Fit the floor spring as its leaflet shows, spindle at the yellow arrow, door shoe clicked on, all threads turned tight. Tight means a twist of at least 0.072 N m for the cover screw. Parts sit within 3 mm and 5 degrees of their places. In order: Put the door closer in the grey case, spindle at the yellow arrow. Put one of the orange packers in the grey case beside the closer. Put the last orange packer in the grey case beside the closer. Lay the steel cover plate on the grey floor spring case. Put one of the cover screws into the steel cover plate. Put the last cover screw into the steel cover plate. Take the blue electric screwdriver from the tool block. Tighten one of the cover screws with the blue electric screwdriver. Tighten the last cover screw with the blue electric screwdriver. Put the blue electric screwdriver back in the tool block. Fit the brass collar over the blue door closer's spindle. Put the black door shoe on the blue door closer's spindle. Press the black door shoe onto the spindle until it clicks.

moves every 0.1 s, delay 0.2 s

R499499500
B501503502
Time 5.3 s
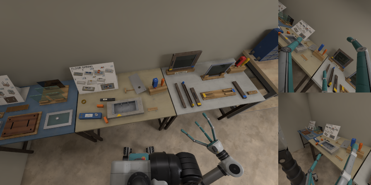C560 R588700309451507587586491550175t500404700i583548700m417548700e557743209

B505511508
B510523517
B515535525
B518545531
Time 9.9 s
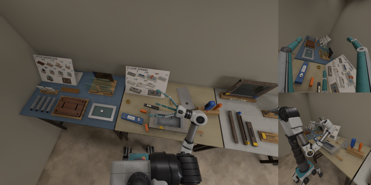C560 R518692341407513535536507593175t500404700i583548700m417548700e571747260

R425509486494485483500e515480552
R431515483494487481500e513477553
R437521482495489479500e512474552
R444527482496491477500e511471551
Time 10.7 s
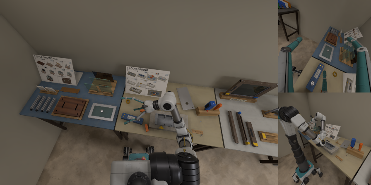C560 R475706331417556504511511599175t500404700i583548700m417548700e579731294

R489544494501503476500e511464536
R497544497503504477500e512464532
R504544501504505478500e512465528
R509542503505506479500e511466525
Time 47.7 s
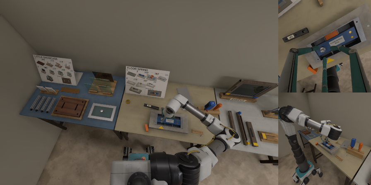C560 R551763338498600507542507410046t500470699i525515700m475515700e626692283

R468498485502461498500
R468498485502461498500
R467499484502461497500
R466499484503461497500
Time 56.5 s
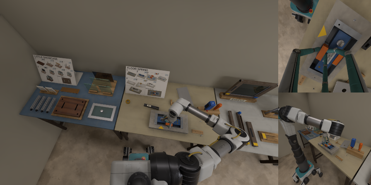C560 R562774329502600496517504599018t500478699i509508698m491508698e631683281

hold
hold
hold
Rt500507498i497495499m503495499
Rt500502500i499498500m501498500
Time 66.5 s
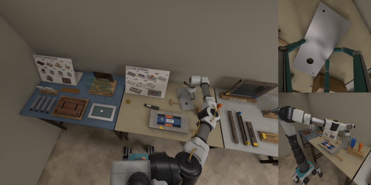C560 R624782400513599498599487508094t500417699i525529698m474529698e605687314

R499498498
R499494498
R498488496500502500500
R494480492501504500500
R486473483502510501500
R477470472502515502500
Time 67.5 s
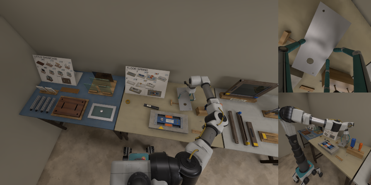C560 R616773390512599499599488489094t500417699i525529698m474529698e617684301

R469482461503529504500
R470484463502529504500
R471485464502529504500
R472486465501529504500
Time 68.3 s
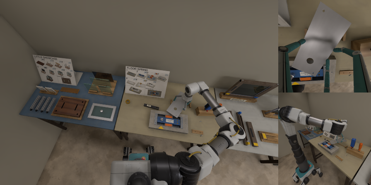C560 R596764366505600500571496430094t500417699i525529698m474529698e629681284

R471489464501530502500
R470489464501529502500
R470490462501529502500
R469491461501529502500
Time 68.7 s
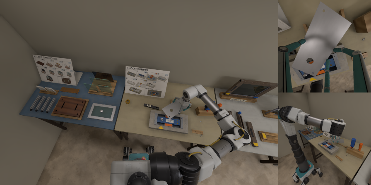C560 R588761357503600500547499412094t500417699i525529698m474529698e631680280

R466492458501529502500
R464494456500529501500
R464497457500526501500
R467502459500523501500
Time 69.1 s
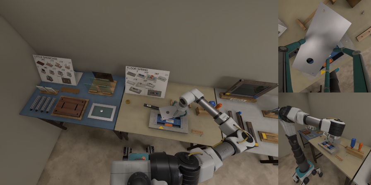C560 R578759344501600501516500401094t500417699i525529698m474529698e633679276

R475506469500517501500
R483509478500511501500
R490506489
hold
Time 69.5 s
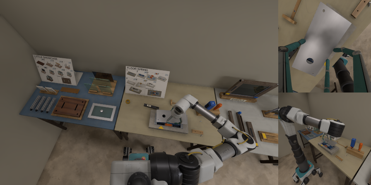C560 R566761331501600500486500401094t500417699i525529698m474529698e633681274

hold
hold
R499497499
hold
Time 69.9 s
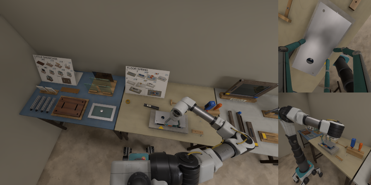C560 R565763329500600500484500401094t500417699i525529698m474529698e633681274

hold
hold
hold
R499498500501500499500
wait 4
R498501498
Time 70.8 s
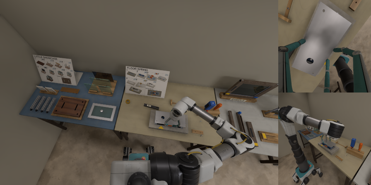C560 R565763329501600500484500401094t500417699i525529698m474529698e633681274

R498506498
R497511497501501500500
R498514497
R498515498
R498514498
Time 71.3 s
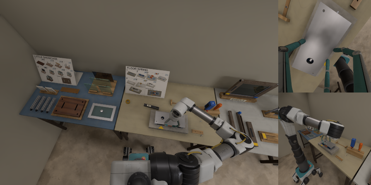C560 R565766329501600500483500401094t500417699i525529698m474529698e633682274

R499511499
R499507499501500500500
hold
hold
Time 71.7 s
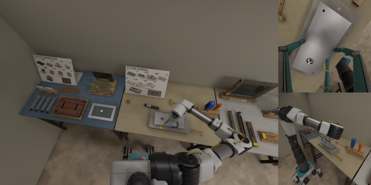C560 R565772329500600500483500401094t500417699i525529698m474529698e632685274

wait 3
R499497499
R499498499500500501500
R499500499
R499502499
R499503499
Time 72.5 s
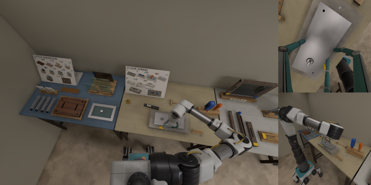C560 R564773329500600500483500401094t500417699i525529698m474529698e632685274

R499503499
R499501499
hold
hold
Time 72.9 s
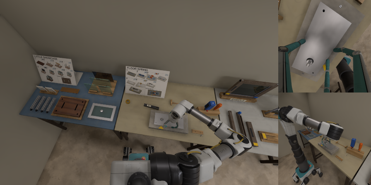C560 R565775328499600499483499401094t500417699i525529698m474529698e632685273

hold
R498500499500500500500t500535503i487482496m512482496
Rt500524504i501490502m499490502
Rt500504504i530507506m470507506
Rt500490501i549517503m451517502
Rt500487499i554520497m447519497
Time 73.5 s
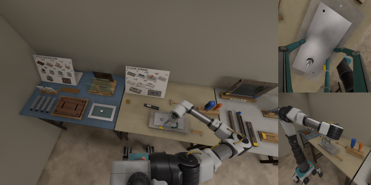C560 R565775329499600500483500401095t500418699i525530699m474530699e632685274

Rt500486497i532511494m469511494
R500501499t500493499i511502498m490502498
Rt500499500i500498500m500499500
Rt500503501i497499501
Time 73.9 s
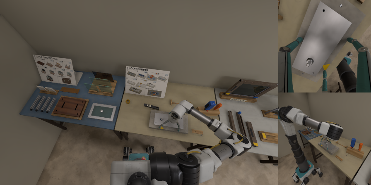C560 R565775329499600500483500401175t500403699i584548699m416548699e632686273

hold
Rm501500500
hold
hold
R505487500t500505500i495497500m505497500
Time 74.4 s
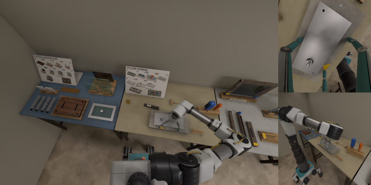C560 R565775329499600500483499401175t500406700i581547699m419547699e632685274

R513477500501499499500t500511500i490494500m510494500
R531474502502499499500t500511500i490494500m510494500
R546479503503498499500t500511500i490494500m510494500
R559486504504498499500t500511500i490494500m510494500
R564491504505497498500t500511500i490494500m510494500
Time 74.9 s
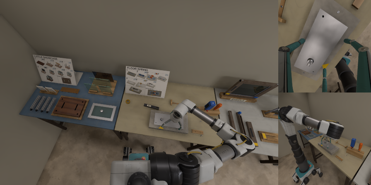C560 R569770329500600500484500401153t500416700i571541700m429541700e635681271

R565494505505497498500t500511500i490494500m510494500
R565496505505497498500t500511500i490494500m510494500
R565498505504497498500t500511500i490494500m511494500
R566499504504497498500t500511500i490494500m511494500
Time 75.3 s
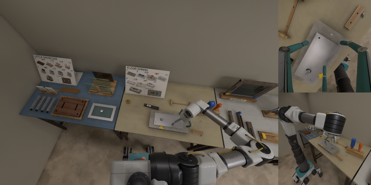C560 R589767331501600505486505401123t500431700i559534700m441534699e640667260

R566500505503497498500t500511500i490494500m511494500
R566501505503497498500t500511500i490494500m510494500
R565503505t500512500i490494500m510494500
R564505505502498499500t500512500i490494500m510494500
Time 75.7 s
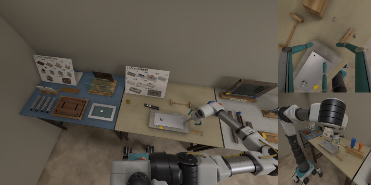C560 R614767333503600510491510401088t500448700i544525700m457525699e641655251

R559507504501498499500t500512500i489494500m510494500
R552509504501498499500t500512500i489494500m510494500
R537510503t500513500i489494500m510494500
R523510501t500513500i489494500m510494500
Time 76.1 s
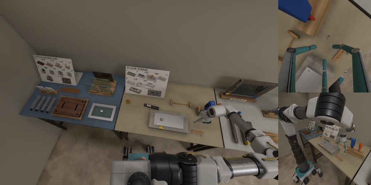C560 R633768335503599511493511401061t500462700i532518700m468518699e641652249

R511506500t500513500i489494500m510494500
Rt500503500i499499500m501499500
Rt500509497i490494497m510494497
Rt500504500i497498500m502499500
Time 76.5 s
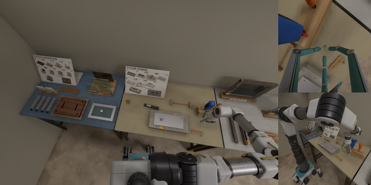C560 R643772336503599511494512401026t500481700i517510700m483510700e641654250

R498499499i497498501m503499501
Rt500502499i496498499m504498499
Rt500514495i482489493m519489493
Rt500499500i501500500m500500501
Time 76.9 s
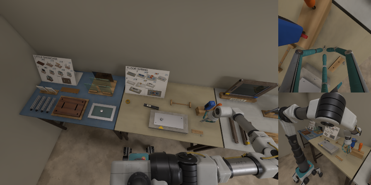C560 R643772336504599512494512401018t500485700i513508699m486508699e641654250

R498501500500502500500
R498507500500506501500i507505503
R496514501501512501500
R496519501501516502500
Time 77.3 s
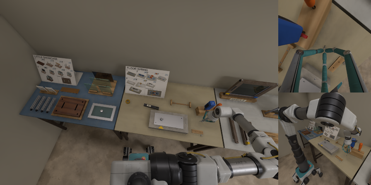C560 R643772336504599512494512401011t500487699i510505698m490506699e641654250

R495522501501518502500
R496524501500516502500
R497523501500512501500
R498519501
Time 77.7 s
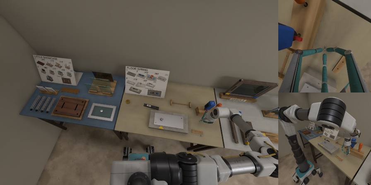C560 R642778336503599512478512403016t500485699i513507700m487507700e641658252

R499514500
R499509500
R499505500
hold
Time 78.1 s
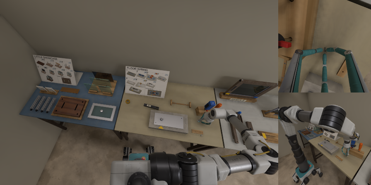C560 R642786337504599511468512406016t500485699i513507700m487507700e640663255

hold
Rt500502501i497498500m503498500
Rt500504501i495497500m505497500
Rt500505500
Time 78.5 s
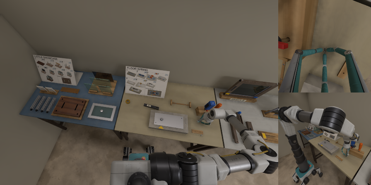C560 R642787337504599511468512406016t500485699i512507700m488507700e640664255

R499500499t500506500i496498500m504497500
Rt500506500i496498500m504497500
Rt500501500i499500500m501500500
Rt500501499i498499499m502499499
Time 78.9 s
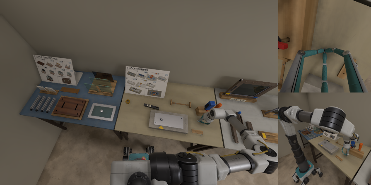C560 R642787337504599511468512406004t500492700i507504700m493504700e640664255

hold
hold
hold
R498500496499501500500
R497500493497501501500
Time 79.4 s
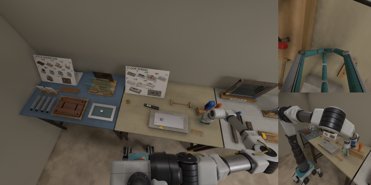C560 R642787337504599511468512406004t500492700i507504699m492504699e640664255

R496500491494500502500m502500500
R496500491492500503500
R497500494492500503500
R497500495493500502500
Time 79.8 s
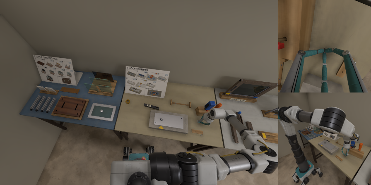C560 R642787335502600506467507406004t500491700i507503699m493504699e640665256

hold
hold
hold
hold
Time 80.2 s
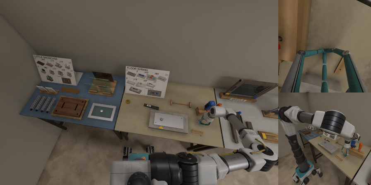C560 R641787334500600501467501406004t500491700i507504699m493504699e640667257

R499499499
hold
hold
hold
hold
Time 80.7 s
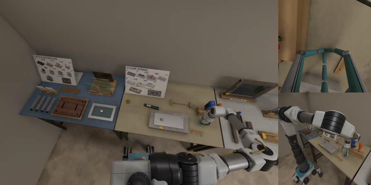C560 R641787334500600500467500406004t500491700i507504699m492504700e640667257

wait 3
Ri499501500
Rt500501500i499500500m501500500
Rt500499500i500499500m499500500
Ri501500500m499501500
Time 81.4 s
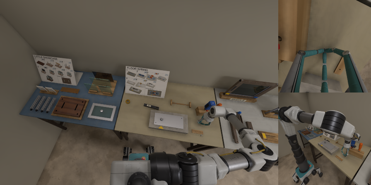C560 R641787334500600500467500406004t500492700i507504699m492504700e640667257

Rt500498500i502501500m498501500
Rt500497500i502502500m498502500
Rt500496500i503502500m496502500
Rt500494500i504503500m495503500
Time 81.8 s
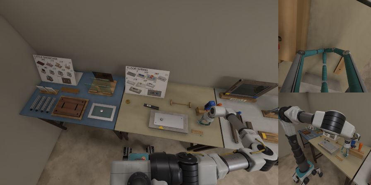C560 R641787334500600500467500406007t500490699i509505699m491505699e640667257

Rt500495500
R499498499t500496500m497502500
hold
hold
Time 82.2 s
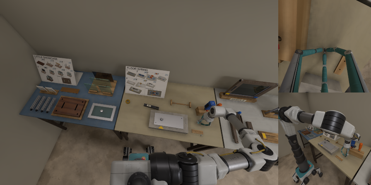C560 R641787334500600500467500406018t500483699i513507699m486508699e640667257

Rt500505498i495497498m506497498
Rt500502500i500500501m502499500
Rt500502499i497498499m503498499
Rt500505499i492496498m507496498
Rt500500501i501501500m499501501
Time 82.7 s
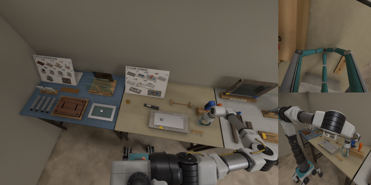C560 R641787334500600500467500406014t500486699i511506699m489506699e640667257

hold
Ri506503502
hold
hold
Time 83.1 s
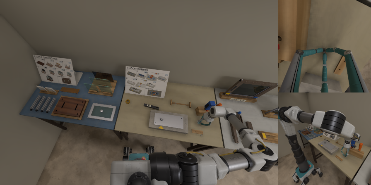C560 R641787334500600500467500406015t500486700i512507700m488507699e640667257

R499490499
R498484500500502500500
R498486501500505500500
R498494502500508500500
R498504501
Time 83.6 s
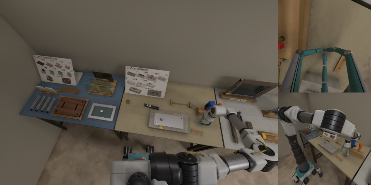C560 R641784334500600500466500406015t500486700i512507700m488507699e640666256

R499509500500504500500
R499509499
R499507499
hold
